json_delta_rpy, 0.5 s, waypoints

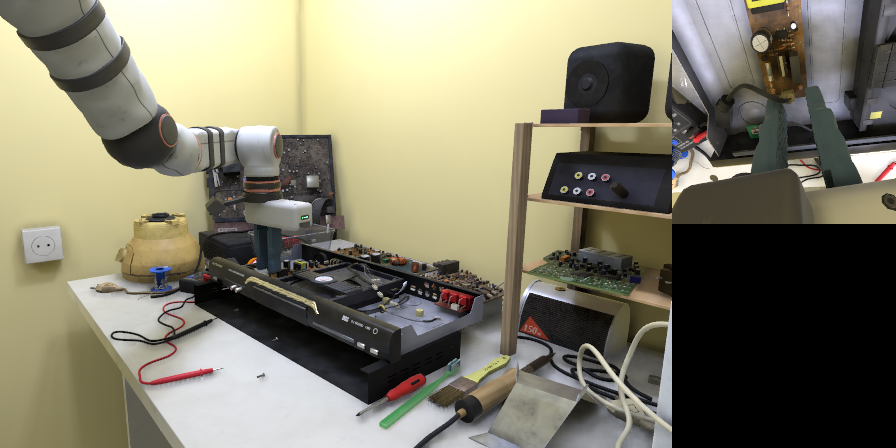R 494 -278 828, 0 0 -100, -53 -85 0, 20. Camera -353 -533 1070, 97 14 -19, 15 -99 0

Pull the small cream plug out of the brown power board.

{"arm": {"position": {"x": -0.1, "y": 0.3, "z": -0.3}, "rotation": {"roll": -0.1, "pitch": 0.0, "yaw": 0.0}, "grip": 0.00}}
